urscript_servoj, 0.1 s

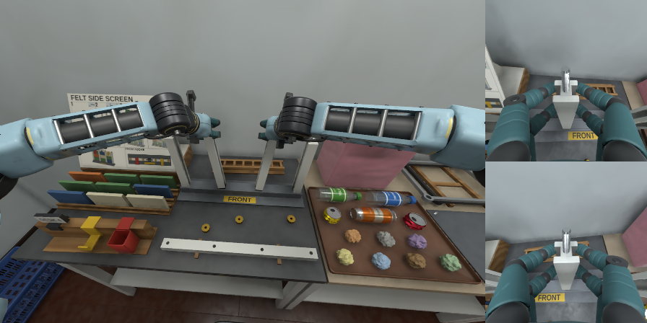R joints 111 30 -105 102 -121 65 -3, 615 -64 283, 75 7 -66, -2 -99 -13, 24, tips 18 -20 130, 19 20 130, -19 20 130, -19 -20 130. L joints 104 49 -97 109 -123 63 -17, 616 157 282, 75 -9 -66, 0 -99 13, 24, tips 18 20 129, 19 -20 130, -19 -20 130, -19 20 130. Torso joints 669. Base. Head 4 42. Camera 138 6 595, 73 5 -68, 7 -100 0
servoj([1.9309, 0.5288, -1.8253, 1.7746, -2.1150, 1.1322, -0.0533]) # right
rq_move(201) # right
set_thumb([0.018, -0.020, 0.130]) # right
set_index([0.019, 0.020, 0.130]) # right
set_middle([-0.019, 0.020, 0.130]) # right
set_ring([-0.019, -0.020, 0.130]) # right
servoj([1.8103, 0.8487, -1.6923, 1.8937, -2.1427, 1.0997, -0.2940]) # left
rq_move(201) # left
set_thumb([0.018, 0.020, 0.129]) # left
set_index([0.019, -0.020, 0.130]) # left
set_middle([-0.019, -0.020, 0.130]) # left
set_ring([-0.019, 0.020, 0.130]) # left
set_torso([0.669])
set_base([0.000, 0.000, 0.0000])
set_head([0.0696, 0.7413])

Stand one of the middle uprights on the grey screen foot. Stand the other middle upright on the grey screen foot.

servoj([1.9539, 0.4629, -1.8519, 1.8390, -2.2083, 1.2255, 0.0352]) # right
rq_move(235) # right
set_thumb([0.019, -0.001, 0.122]) # right
set_index([0.019, -0.011, 0.114]) # right
set_middle([-0.019, -0.012, 0.114]) # right
set_ring([-0.019, 0.011, 0.114]) # right
servoj([1.8325, 0.8140, -1.7278, 1.9941, -2.2751, 1.1805, -0.1837]) # left
rq_move(235) # left
set_thumb([0.018, 0.001, 0.122]) # left
set_index([0.019, 0.010, 0.115]) # left
set_middle([-0.019, 0.011, 0.115]) # left
set_ring([-0.019, -0.010, 0.115]) # left
set_base([0.000, 0.000, 0.0001])
